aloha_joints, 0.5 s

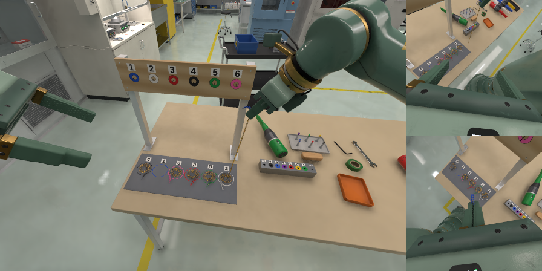R joints 89 34 -67 109 -126 99 -13, 469 -54 1238, 27 41 -87, 83 -55 0, 1. L joints 16 74 28 144 -92 97 -24, 282 232 1300, 34 -64 -69, -84 -54 8, 110. Torso joints 446. Base. Camera 115 13 1488, 71 11 -69, 15 -99 0
[0.287, 1.289, 0.492, 2.510, -1.598, 1.694, -0.416, 1.00, 1.549, 0.588, -1.178, 1.896, -2.198, 1.721, -0.221, 0.01, 0.446, 0.000, 0.000, 0.000]

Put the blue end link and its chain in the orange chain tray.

[0.288, 1.290, 0.490, 2.510, -1.597, 1.691, -0.414, 1.00, 1.549, 0.589, -1.177, 1.896, -2.198, 1.721, -0.222, 0.00, 0.446, 0.007, -0.140, 0.004]
